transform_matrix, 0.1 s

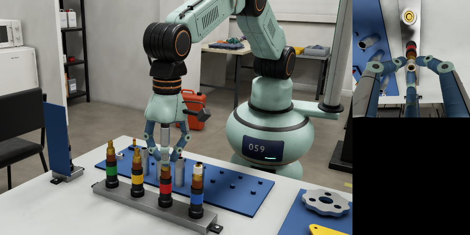R 605 -143 140, 0 0 -100, 76 -65 0, 21, tips 0 -18 147, 16 8 147, -17 9 146. Base. Camera 1252 136 469, -88 -35 -32, -37 93 2
matrix: 0.650 0.760 0.000 0.605 0.760 -0.650 0.000 -0.143 0.000 0.000 -1.000 0.140; gripper: 0.021; thumb: 0.000 -0.018 0.147; index: 0.016 0.008 0.147; middle: -0.017 0.009 0.146
base: 0.000 0.000 0.000

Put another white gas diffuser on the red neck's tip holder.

gripper: 0.024; thumb: 0.000 -0.020 0.147; index: 0.018 0.010 0.147; middle: -0.017 0.010 0.146
